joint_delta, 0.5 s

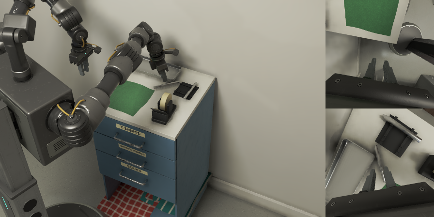R joints 97 -19 -134 29 -68 32 -8, 695 -38 54, 17 -9 -98, -46 -89 0, 24. L joints 124 25 -116 131 -62 16 119, 404 177 139, 0 0 -100, -96 -28 0, 22. Torso joints 727. Base. Camera -454 -1250 1441, 50 53 -69, 71 -70 -2

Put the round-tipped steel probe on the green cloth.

R503509518516495481500500 B500500500
